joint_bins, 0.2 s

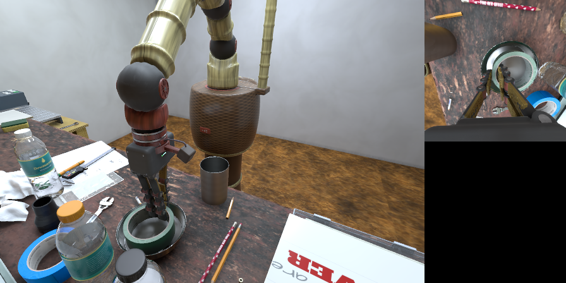R joints -19 46 24 56 0 53 99, 743 239 959, 0 0 -100, 99 17 0, 15. Torso joints 330. Camera 985 531 1321, -75 -47 -47, -53 85 0

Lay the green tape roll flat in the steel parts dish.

128 131 128 126 128 128 128 51 128
